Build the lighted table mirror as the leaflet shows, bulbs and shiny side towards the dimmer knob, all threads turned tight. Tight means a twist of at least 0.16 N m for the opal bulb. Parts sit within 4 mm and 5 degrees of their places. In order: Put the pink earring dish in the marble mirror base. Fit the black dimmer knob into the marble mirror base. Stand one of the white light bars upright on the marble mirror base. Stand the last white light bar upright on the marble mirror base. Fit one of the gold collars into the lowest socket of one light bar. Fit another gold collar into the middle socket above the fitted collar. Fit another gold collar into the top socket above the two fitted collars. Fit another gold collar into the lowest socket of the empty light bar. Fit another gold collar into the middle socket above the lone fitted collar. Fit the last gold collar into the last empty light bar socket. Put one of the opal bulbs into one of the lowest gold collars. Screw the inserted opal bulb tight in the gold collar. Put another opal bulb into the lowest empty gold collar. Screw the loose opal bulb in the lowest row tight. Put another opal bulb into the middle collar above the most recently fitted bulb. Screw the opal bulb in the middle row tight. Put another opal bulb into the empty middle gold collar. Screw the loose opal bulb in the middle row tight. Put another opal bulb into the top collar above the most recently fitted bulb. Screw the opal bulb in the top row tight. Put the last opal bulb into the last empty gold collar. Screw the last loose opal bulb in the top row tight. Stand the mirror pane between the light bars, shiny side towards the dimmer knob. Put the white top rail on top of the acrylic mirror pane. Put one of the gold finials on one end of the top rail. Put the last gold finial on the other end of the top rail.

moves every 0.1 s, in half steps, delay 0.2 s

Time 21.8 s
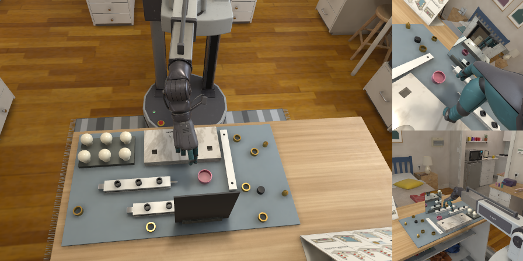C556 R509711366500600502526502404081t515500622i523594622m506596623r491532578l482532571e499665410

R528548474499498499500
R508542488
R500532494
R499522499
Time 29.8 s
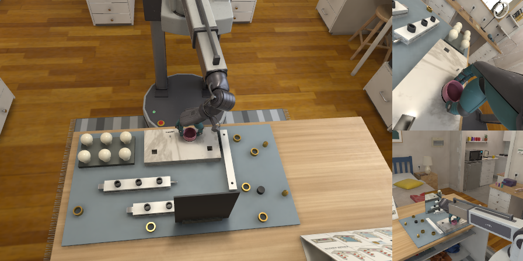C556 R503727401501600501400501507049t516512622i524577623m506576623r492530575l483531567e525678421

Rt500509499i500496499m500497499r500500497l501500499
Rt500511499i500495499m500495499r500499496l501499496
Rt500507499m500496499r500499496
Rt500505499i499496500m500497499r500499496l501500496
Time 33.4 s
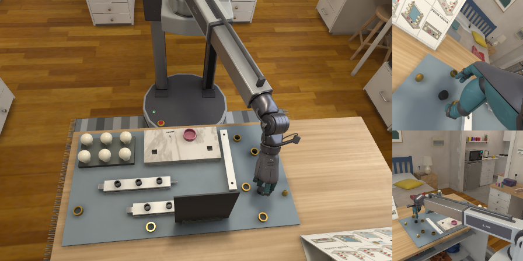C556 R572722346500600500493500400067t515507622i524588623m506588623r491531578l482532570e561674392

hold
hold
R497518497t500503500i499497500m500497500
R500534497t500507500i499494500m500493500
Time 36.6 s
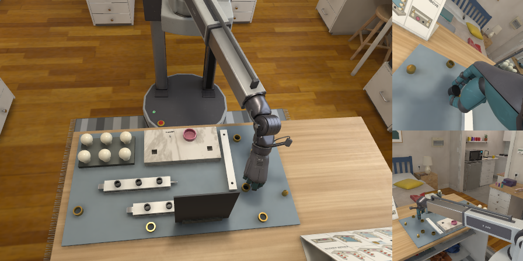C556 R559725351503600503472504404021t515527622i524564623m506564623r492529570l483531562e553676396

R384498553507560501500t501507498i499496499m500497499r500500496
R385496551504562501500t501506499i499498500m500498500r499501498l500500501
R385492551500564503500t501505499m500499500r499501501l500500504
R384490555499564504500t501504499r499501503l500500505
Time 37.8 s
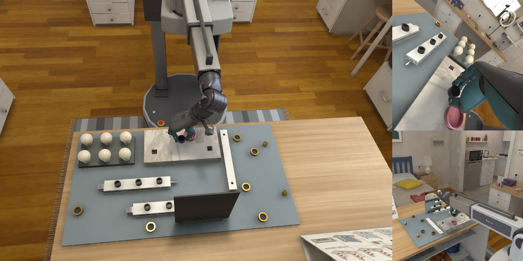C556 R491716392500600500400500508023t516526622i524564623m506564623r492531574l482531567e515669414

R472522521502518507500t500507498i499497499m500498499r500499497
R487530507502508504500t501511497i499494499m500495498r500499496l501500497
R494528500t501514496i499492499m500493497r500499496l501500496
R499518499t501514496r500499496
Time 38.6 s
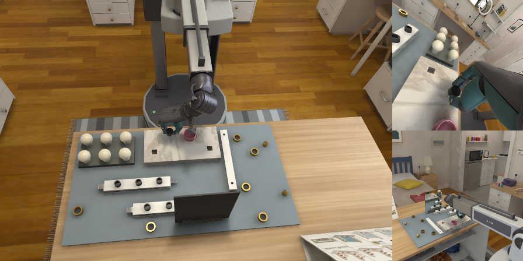C556 R484720398494600501403494524021t515527622i524563623m506563623r492529568l483531560e512674415

R500514500498500496500t501505499i500498500r499501499l501500502
R501520501497500494500t501504499r499501502l500500504
R500520500i499499500r500501504l500500505
R499518499499500499500t501504499m500498499r500501504l500500505
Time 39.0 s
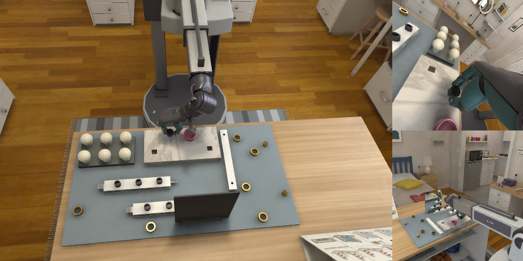C556 R484722399496600500403496524022t515526622i524563623m507564623r492529567l483531560e511675416

R499518499t501503499m500499499r500501503l500501505
R499516499r500501503l500501504
R499512499l500501503
Rt500507499i500497500m500498500
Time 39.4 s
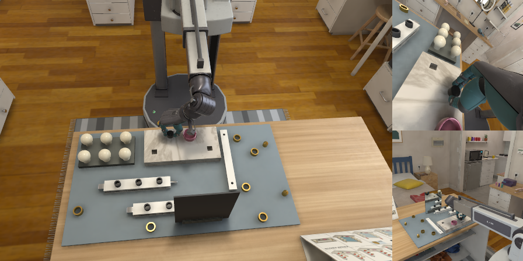C556 R484726399497600499403497524023t516526622i523564623m507564623r492530573l482531565e511678416

R500504497t500511498i500496499m499496499r500499497l501500499
Rt501511497i500495499r500499496l501500496
Rt501508498r500499496
Rt501506498i499496499r500499496l501500497
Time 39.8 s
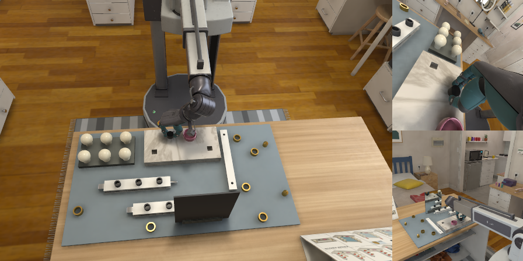C556 R484726399497600499403497524022t515527622i524564623m506564623r492530572l483532564e511678416

Rt501509498i499494499m500495498l501499500
R499504499496500502500t503527489i497485496m500486494
R500504497493500502500t506544476i496475492m499477488l501500500
R500504497t509551465i495470488m499473484r500500497l501500498
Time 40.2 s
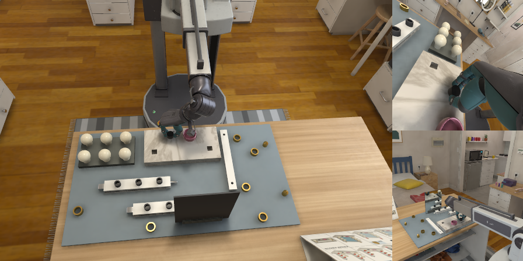C556 R484726398496600498403497524020t515527622i524563623m506563623r492529569l483531562e511678417

R499508499m498473484r500500496l501500497
R499510499t511552464i492471488m497470483
R499512499i493470487r499500496l500500498
R499516499t511552463i494470487
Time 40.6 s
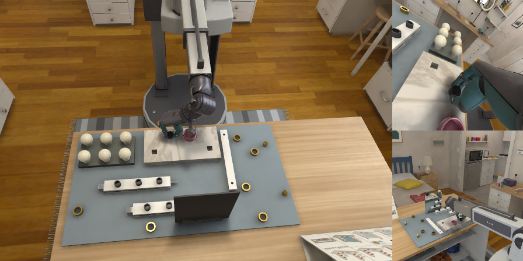C556 R484727398496600496403497524018t514529622i525561623m506562623r492529567l483531559e511679418

R500522497
R500526497
R500528497
R500530497
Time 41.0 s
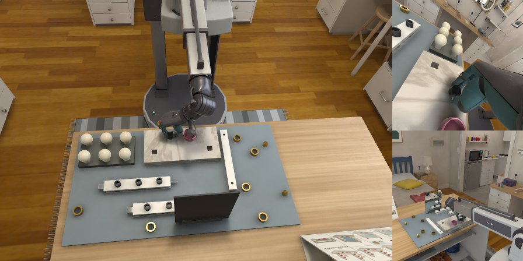C556 R484728398496600495403497524018t514529622i524561623m506562623r492529565l483531557e511680417

R500528497
R499524499
R499518499
R500512497
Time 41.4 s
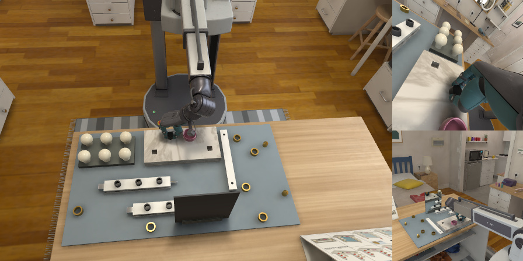C556 R484729398496600496403497524017t516529622i524560622m506561623r492529565l483531557e511680417

R501506499
R500506500
R499506499
hold
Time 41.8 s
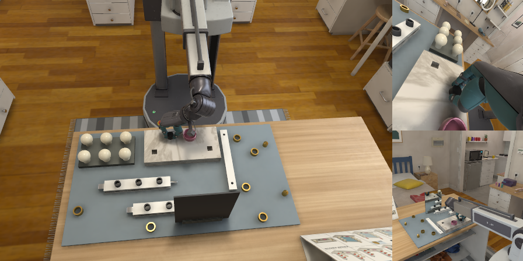C556 R484728398496600496403497524017t516529622i524561623m506562623r492529565l483531557e511680417

hold
R500502497
R500500497
R500500497t507549467i494472488m498472484r500500498l501500499
Rt507550466
Rt508551464i494470487m498471482l501500500
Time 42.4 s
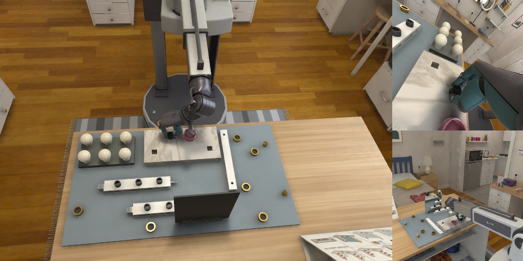C556 R484728398496600496403497524017t516529622i524561623m506562623r492529565l483531557e511680417

Ri493471487
Rt507543476i494478491m499476487
Rt502516495i499492498m500492497r500500499
R499502499t500499500i499501500m501500500r499500500l500500499
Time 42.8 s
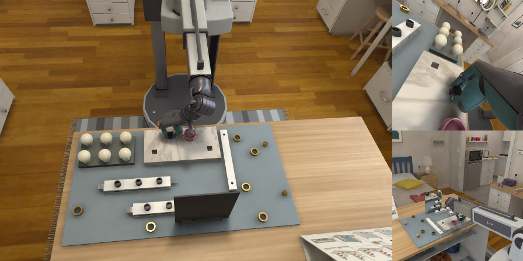C556 R484728398496600496403497524017t515529622i525560622m506562623r492529564l483531556e511679417

Ri497504501m501500500r499500500l500500499
Rm501500499r500501500l501500500
Rt500500499i499501500m500501499r501500500l500500501
Rt500498499i500502500m500503499
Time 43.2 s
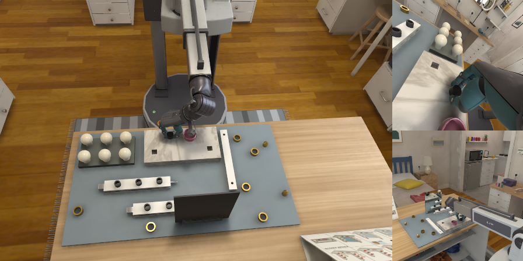C556 R484728398496600496403497524022t514527622i526562623m506564624r492528564l482531556e511679417

Rt501496499i499508500m500506499r500500503l500500502
Rt501495500i498511500m500508500r499501507l500500508
Rt501495501i498510500m500508500r499501505
Rt500498501i499504500m500504500r499500503
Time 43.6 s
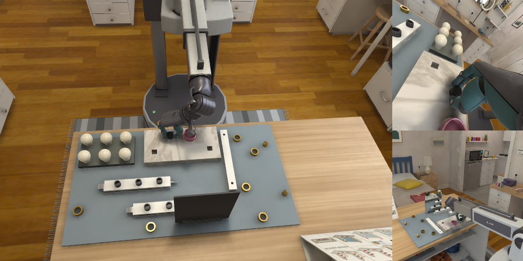C556 R484728398496600496403497524029t515524621i526567623m506569623r492529566l482531557e511679417

Rm501500500r500501503l501500505
Rt500501500m500498500r500501503l501500505
Rr500501503
Rr499501503
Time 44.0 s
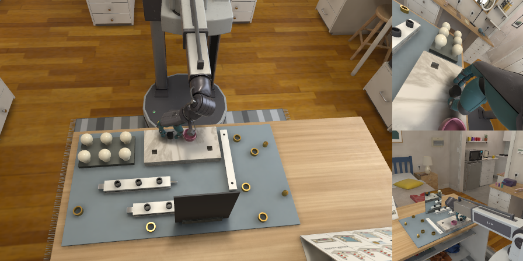C556 R484728398496600496403497524038t515521622i524573623m507574623r492530572l482530565e511679417

Rr499501503l500501502
R500502497501500499500r500501503
R498500496506500494500l500501502
R498496496508500491500
Rl500501502
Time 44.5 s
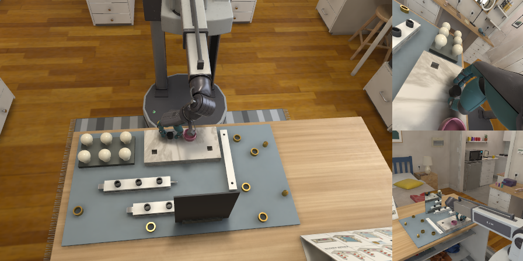C556 R484727398497600497403498524037t515521622i524573623m506573623r491531578l482531569e510679416

R497500497
Rl500501501
hold
Rt500502500i500499500m500498500
